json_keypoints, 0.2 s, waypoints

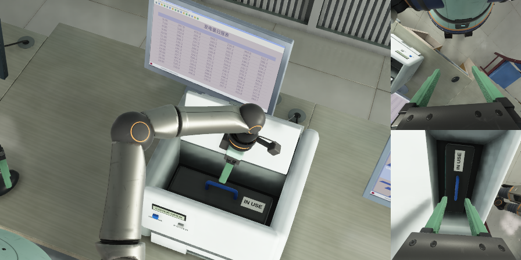R 288 -605 285, 10 10 -99, -70 71 0, 44. L 281 -46 543, 0 0 -100, 0 100 0, 80. Camera -468 -77 1622, 53 -30 -79, -42 -91 6
{"right": {"points": [276.2, -616.7, 404.2, 310.3, -627.9, 285.4, 265.5, -582.7, 285.3]}, "left": {"points": [281.3, -45.4, 663.2, 281.2, 4.4, 543.1, 281.4, -95.6, 543.3]}}

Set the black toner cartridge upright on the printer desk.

{"right": {"points": [276.1, -616.8, 404.5, 310.4, -628.1, 285.7, 265.7, -582.9, 285.5]}, "left": {"points": [281.1, -45.3, 663.3, 281.0, 4.6, 543.2, 281.2, -95.4, 543.3]}}
